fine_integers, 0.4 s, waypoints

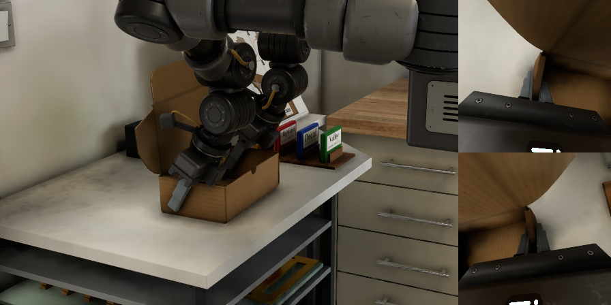R 575 -67 953, 56 3 -83, 5 -100 0, 10. L 562 142 936, 52 2 -85, 6 -100 1, 9. Camera -226 1183 1403, 52 -81 -28, -84 -54 -3
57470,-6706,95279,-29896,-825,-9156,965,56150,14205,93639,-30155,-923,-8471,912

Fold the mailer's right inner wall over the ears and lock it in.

57651,-6608,95677,-29871,-821,-9142,773,56447,14354,92403,-29718,-918,-9034,0
